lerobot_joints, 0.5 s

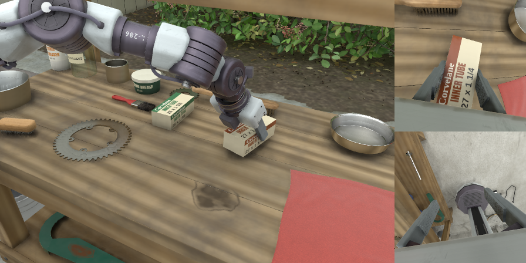R joints 141 -15 -140 84 -25 55 -161, 506 74 973, 0 0 -100, 0 -100 0, 104. L joints -63 141 13 48 -52 17 -2, 594 698 904, 16 56 -81, 96 -27 0, 58. Torso joints 589. Camera 770 68 1310, -39 75 -54, 89 46 1
{"right_j1.pos": 141.3, "right_j2.pos": -15.2, "right_j3.pos": -140.5, "right_j4.pos": 83.5, "right_j5.pos": -24.7, "right_j6.pos": 54.6, "right_j7.pos": -160.7, "right_grip.pos": 100, "left_j1.pos": -62.7, "left_j2.pos": 141.1, "left_j3.pos": 13.4, "left_j4.pos": 47.9, "left_j5.pos": -51.6, "left_j6.pos": 17.1, "left_j7.pos": -2.0, "left_grip.pos": 56, "t1.pos": 589.3}

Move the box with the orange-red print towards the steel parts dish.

{"right_j1.pos": 141.3, "right_j2.pos": -15.3, "right_j3.pos": -140.5, "right_j4.pos": 83.4, "right_j5.pos": -24.7, "right_j6.pos": 54.7, "right_j7.pos": -160.7, "right_grip.pos": 100, "left_j1.pos": -65.1, "left_j2.pos": 140.7, "left_j3.pos": 14.1, "left_j4.pos": 47.8, "left_j5.pos": -49.7, "left_j6.pos": 15.7, "left_j7.pos": -0.6, "left_grip.pos": 48, "t1.pos": 589.3}
